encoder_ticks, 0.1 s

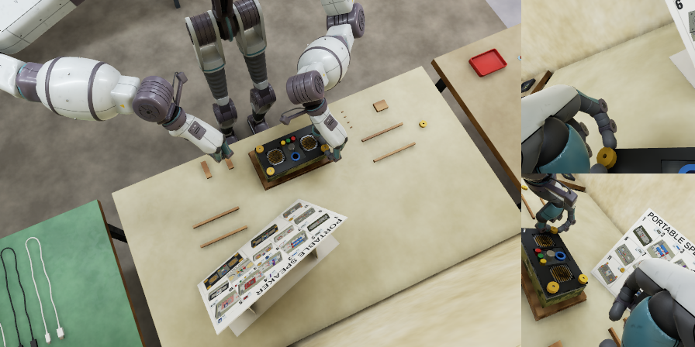R joints 43 79 -54 139 54 -54 31, 439 -238 192, -1 0 -100, 83 55 0, 15, tips 24 34 133, 26 83 135, 9 55 92. L joints 23 22 -40 123 -8 -106 66, 534 102 74, 3 1 -100, -87 -49 -3, 2, tips 13 -42 133, 37 -73 136, 8 -55 90. Torso joints 569. Base. Camera 861 -262 1185, -29 12 -95, 41 91 -1
2541,2942,1438,3633,2659,1437,2402,15,24,34,133,26,83,135,9,55,92,2310,2304,1597,3445,1953,838,2803,2,13,-42,133,37,-73,136,8,-55,90,569,0,0,2048

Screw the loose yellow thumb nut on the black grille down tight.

2541,2941,1439,3634,2658,1437,2403,14,24,33,133,26,83,135,9,55,92,2309,2305,1598,3446,1953,840,2804,0,10,-42,133,40,-73,136,8,-55,89,568,0,0,2048
